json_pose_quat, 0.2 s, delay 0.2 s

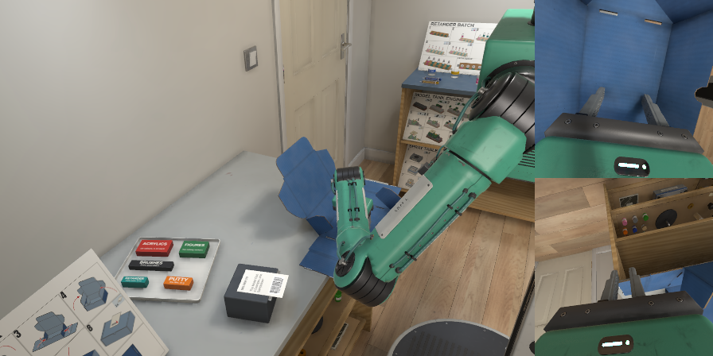R 323 -232 830, 58 6 -82, -1 100 6, 20. L 427 35 840, 0 -31 -95, -100 2 -1, 70. Base. Camera 63 1026 1649, 49 -71 -52, -85 -53 -7
{"right": {"position": [0.323, -0.232, 0.830], "rotation": [0.302, 0.005, 0.953, 0.031], "gripper": 0.020}, "left": {"position": [0.427, 0.035, 0.840], "rotation": [0.108, 0.693, -0.704, 0.111], "gripper": 0.070}, "base": [0.000, 0.000, 0.000]}

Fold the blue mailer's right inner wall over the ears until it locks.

{"right": {"position": [0.335, -0.233, 0.816], "rotation": [0.302, 0.003, 0.953, 0.032]}, "left": {"position": [0.431, 0.035, 0.828], "rotation": [0.107, 0.695, -0.702, 0.112]}}
